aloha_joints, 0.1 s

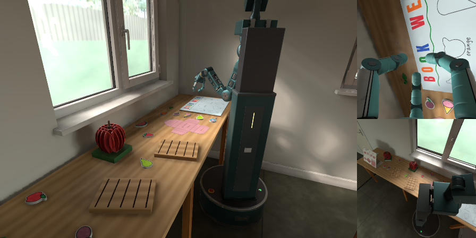R joints -38 12 120 -14 -70 -161, 473 276 920, 34 24 -91, -87 -28 -40, 38, tips 0 -27 152, 24 14 153, -24 14 153. Torso joints 643. Base. Camera -1292 506 1353, 92 -4 -38, -4 -100 1
[-0.671, 0.210, 2.101, -0.242, -1.214, -2.816, 0.26, 0.000, -0.027, 0.152, 0.024, 0.014, 0.153, -0.024, 0.014, 0.153, 0.643, 0.000, 0.000, 0.000]

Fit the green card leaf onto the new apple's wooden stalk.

[-0.671, 0.218, 2.111, -0.240, -1.232, -2.820, 0.26, 0.000, -0.027, 0.152, 0.023, 0.013, 0.152, -0.024, 0.014, 0.153, 0.617, 0.000, 0.000, 0.000]
